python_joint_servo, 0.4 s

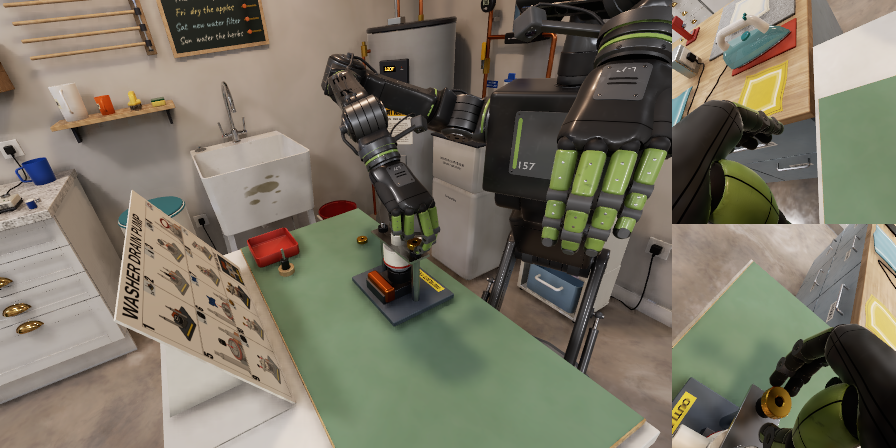R joints 128 47 -122 105 129 -46 -26, 460 -128 161, 1 0 -100, 37 93 1, 31, tips 14 24 124, 24 70 126, 6 70 125, -10 40 66, -22 40 59. L joints 101 24 -59 89 65 -108 55, 526 94 305, 0 0 -100, -100 0 0, 96, tips 15 12 123, 21 -106 124, 4 -106 125, -13 -107 122, -28 -104 102. Torso joints 402. Base. Camera 911 130 496, -62 -61 -49, -64 76 -12
right.servo_j([2.234, 0.814, -2.135, 1.835, 2.253, -0.811, -0.460])
right.gripper.move(0.031)
right.move_thumb(0.014, 0.024, 0.124)
right.move_index(0.024, 0.070, 0.126)
right.move_middle(0.006, 0.070, 0.125)
right.move_ring(-0.010, 0.040, 0.066)
right.move_little(-0.022, 0.040, 0.059)
left.servo_j([1.768, 0.410, -1.024, 1.560, 1.134, -1.893, 0.963])
left.gripper.move(0.096)
left.move_thumb(0.015, 0.012, 0.123)
left.move_index(0.021, -0.106, 0.124)
left.move_middle(0.004, -0.106, 0.125)
left.move_ring(-0.013, -0.107, 0.122)
left.move_little(-0.028, -0.104, 0.102)
torso.move(0.402)
base.move(0.000, 0.000, 0.000)

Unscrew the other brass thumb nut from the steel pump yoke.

right.servo_j([2.591, 0.606, -2.533, 2.056, 1.867, -0.479, 0.570])
right.gripper.move(0.030)
right.move_thumb(0.015, 0.024, 0.124)
right.move_index(0.024, 0.069, 0.125)
right.move_middle(0.007, 0.070, 0.125)
right.move_little(-0.021, 0.039, 0.060)
left.servo_j([1.766, 0.411, -1.025, 1.561, 1.133, -1.891, 0.963])
